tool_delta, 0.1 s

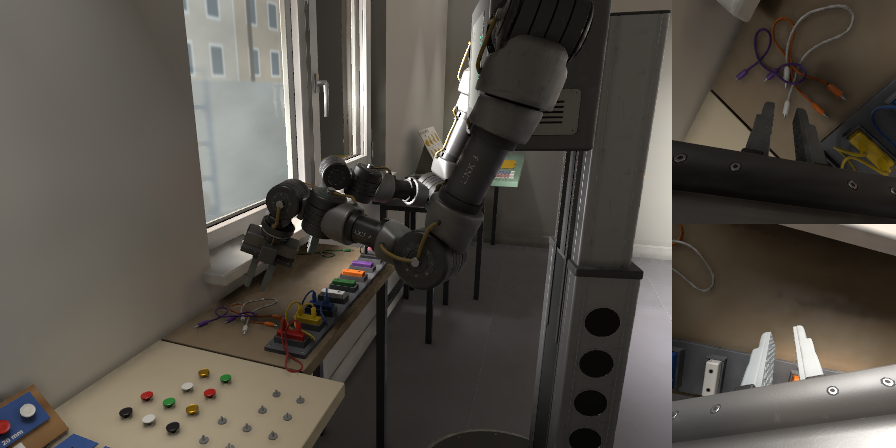R -73 388 1160, -31 95 9, -4 -11 99, 22. L -182 391 932, -40 91 13, 92 39 5, 22. Base. Camera 1235, -1 27 96, 100 2 0

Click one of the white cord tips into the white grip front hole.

R500500500500500500500 L501500499500500500500 B500500519
